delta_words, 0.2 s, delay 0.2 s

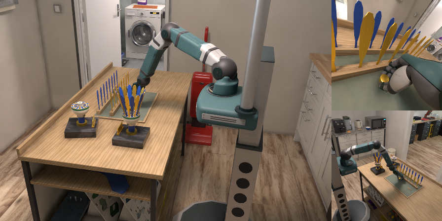R -222 855 1776, -22 97 -13, -50 1 87, 19, tips 14 29 124, 24 62 126, 6 64 125. Base. Camera 882, 1 45 90, 100 -3 0

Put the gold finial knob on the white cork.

R left 1 up 24 near 5 tipaway 0 close 15t501512497i499493498m500497499 B500500500
